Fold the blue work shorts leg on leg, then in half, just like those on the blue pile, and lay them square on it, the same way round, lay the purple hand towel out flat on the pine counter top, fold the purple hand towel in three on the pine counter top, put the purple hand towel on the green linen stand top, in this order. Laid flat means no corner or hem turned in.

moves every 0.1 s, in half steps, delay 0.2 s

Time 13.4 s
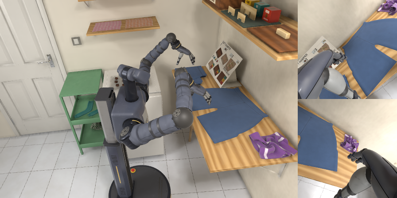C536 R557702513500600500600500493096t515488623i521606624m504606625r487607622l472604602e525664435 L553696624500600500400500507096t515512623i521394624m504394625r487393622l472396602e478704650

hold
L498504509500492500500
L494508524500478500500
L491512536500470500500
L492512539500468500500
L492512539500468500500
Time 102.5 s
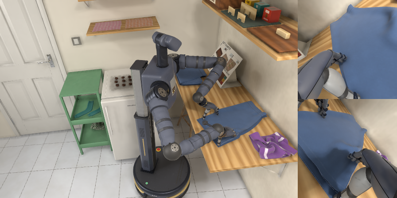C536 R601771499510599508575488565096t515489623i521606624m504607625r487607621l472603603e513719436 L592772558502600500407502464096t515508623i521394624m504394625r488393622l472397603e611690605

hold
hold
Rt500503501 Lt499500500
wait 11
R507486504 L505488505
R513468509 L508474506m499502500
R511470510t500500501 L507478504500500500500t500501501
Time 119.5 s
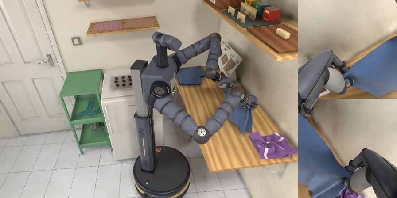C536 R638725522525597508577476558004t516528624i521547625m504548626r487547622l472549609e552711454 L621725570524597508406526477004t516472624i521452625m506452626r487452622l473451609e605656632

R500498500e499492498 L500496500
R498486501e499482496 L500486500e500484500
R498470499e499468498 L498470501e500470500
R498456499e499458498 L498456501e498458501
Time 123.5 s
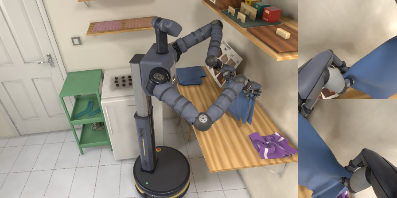C536 R638703522524597508577476558004t516528624i521547625m504548626r487547622l472549609e551688453 L622703569524597508406526477004t516472624i521452625m506452626r487452622l473451609e605633632

hold
hold
hold
B500500504
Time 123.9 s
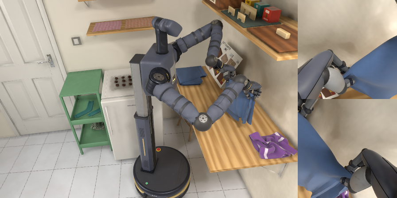C536 R638703522524597508577476558004t516528624i521547625m504548626r487547622l472549609e551688453 L622703569524597508406526477004t516472624i521452625m506452626r487452622l473451609e605633632

B500500511
B500500520
Rt503536484 B500500529
R501498504 B500500538
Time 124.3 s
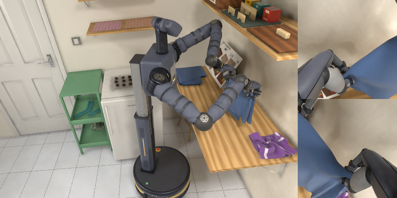C536 R639703524524597509576475560004t516528624i521547625m504548626r487547622l472549609e553688454 L622703572524597509407526475004t516472624i521452625m506452626r487452622l473451609e604633633

L500498506 B500500546
B500500552
R499498502 B500500559
B500500565
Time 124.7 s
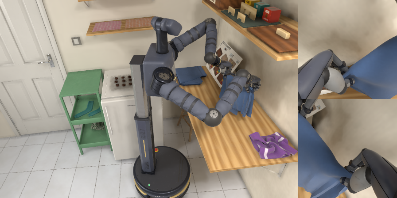C536 R643703542523597511569476568004t517528624i521547625m504548626r487547622l472549609e565688461 L621703587523597512410526464004t516472624i521452625m506452626r487452622l473451609e596633645

B500500570
R499498502 L499500502 B500500574
R499498502500498500500 B500500578
B500500581
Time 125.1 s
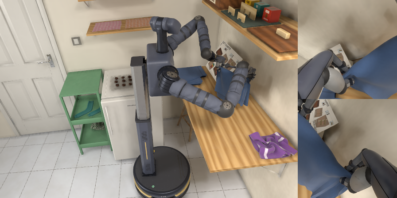C536 R646703571520597516554476581004t517529624i521547625m504547626r487547622l472549609e585688476 L615703611520597516419526447004t515471624i521452625m506452626r487452622l473451609e580633663

B500500583
B500500584
B500500584
B500500583
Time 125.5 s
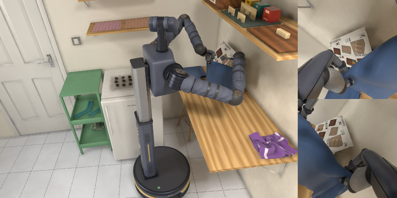C536 R641703608516597520532476592003t518529624i521548625m504547625r488547622l472549609e604688499 L601703639516597520434526429004t515471624i521453625m506452626r487452622l473451609e556633680

B500500581
L498496499 B500500578
B500500574
B500500569
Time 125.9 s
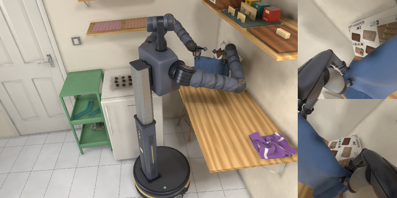C536 R628703642510597523509476597003t519529624i521548625m504546625r488547622l472549609e619688528 L581703662510597523453526415004t514471624i521453625m506451626r487452623l473451609e527633691

B500500564
B500500558
R501498498t500534485 B500500551
L501500498 B500500543
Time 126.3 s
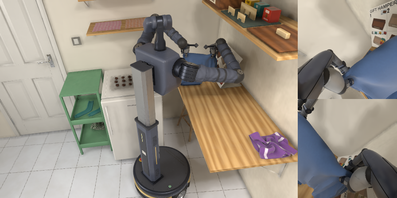C536 R610703667505597525489476596002t520530623i521548625m504546625r488547622l472549609e625688555 L561703677506597525471526408004t514471623i521453625m506451626r487452623l473451609e501633695

B500500535
B500500527
R503500495 L501498498 B500500519
B500500510
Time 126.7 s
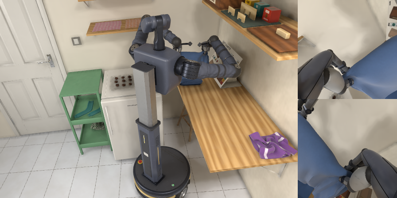C536 R599703679503597525478476595002t520530623i521549625m504546625r488547622l472549609e626688572 L549703684503597526482526405004t513471623i521453625m506451626r487451623l473451609e485633694

R501498498500502500500 L501498498
hold
hold
hold
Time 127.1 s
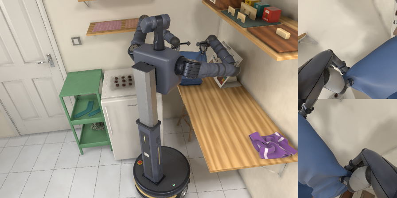C536 R595703682502597525476476594002t520530623i521549625m504546625r488547622l472549609e625688576 L545703685502597526485526404004t513471623i521453625m506451626r487451623l473451609e480633694

hold
hold
hold
hold
hold
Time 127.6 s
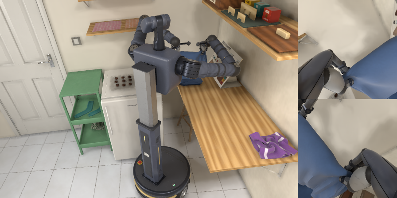C536 R595703682502597525476476594002t520530623i521549625m504546625r488547622l472549609e625688576 L545703685502597526485526404004t513471623i521453625m506451626r487451623l473451609e480633694

hold
hold
hold
hold
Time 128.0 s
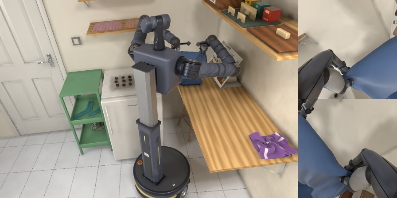C536 R595703682502597525476476594002t520531623i521549625m504546625r488547622l472549609e626688576 L545703685502597526485526404004t513471623i521453625m506451626r487451623l473451609e480633694

hold
hold
hold
hold
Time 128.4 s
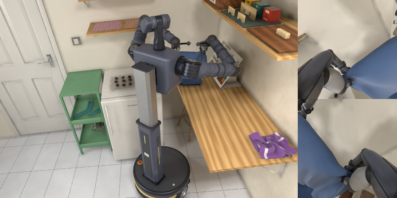C536 R595703682502597525476476594002t520531623i521549625m504546625r488547622l472549609e626688576 L545703685502597526485526404004t513471623i521453625m506451626r487451623l473451609e480633694

hold
hold
hold
hold
